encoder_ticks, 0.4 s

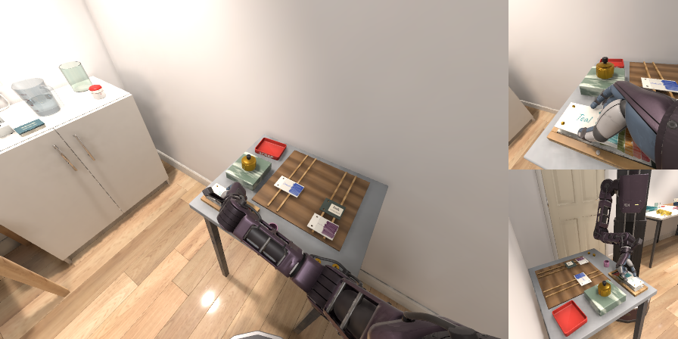R joints 24 9 -44 94 -17 -68 109, 563 10 825, 49 49 -72, 70 -71 -1, 27, tips 12 11 105, 13 64 105, 5 37 56, -8 35 49, -18 34 45. Torso joints 666. Base. Head -10 47. Camera 130 -15 1388, 68 -12 -73, -17 -99 0
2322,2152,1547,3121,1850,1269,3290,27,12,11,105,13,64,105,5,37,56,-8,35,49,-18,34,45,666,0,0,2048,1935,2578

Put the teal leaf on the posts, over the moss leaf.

2319,2151,1547,3114,1845,1277,3294,12,13,17,104,13,59,105,5,37,56,-8,35,49,-18,34,45,666,0,0,2048,1936,2578
